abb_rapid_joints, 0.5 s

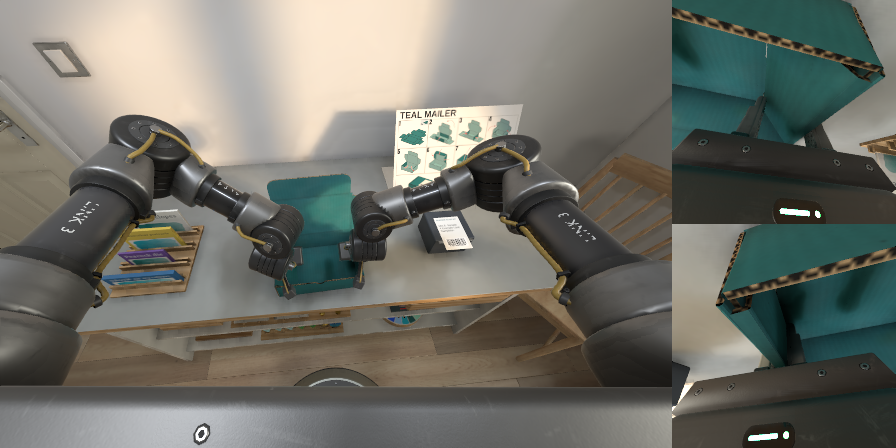R joints 81 7 -116 102 -63 -40 -5, 504 -56 21, 43 5 -90, -13 99 -1, 9. L joints 86 9 -125 116 -74 -46 29, 477 147 41, 50 7 -86, -14 99 0, 49. Torso joints 776. Base. Head 0 53. Camera 123 0 664, 61 0 -79, 0 -100 0
T_ROB_R: MoveAbsJ [80.7,7.0,-116.3,101.5,-62.7,-40.1,-5.3], vmax, fine, tool0;
T_ROB_R: g_MoveTo 8.8;
T_ROB_L: MoveAbsJ [85.8,9.5,-125.3,116.0,-73.6,-46.4,28.9], vmax, fine, tool0;
T_ROB_L: g_MoveTo 48.7;
Set_torso [776.0];
Set_base [0.0,0.0,0.0];
Set_head [0.1,52.7];

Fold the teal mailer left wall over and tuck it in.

T_ROB_R: MoveAbsJ [80.2,6.8,-116.8,101.4,-62.0,-41.9,-5.4], vmax, fine, tool0;
T_ROB_R: g_MoveTo 0.0;
T_ROB_L: MoveAbsJ [85.1,12.7,-126.0,116.7,-71.1,-48.2,25.0], vmax, fine, tool0;
T_ROB_L: g_MoveTo 14.5;
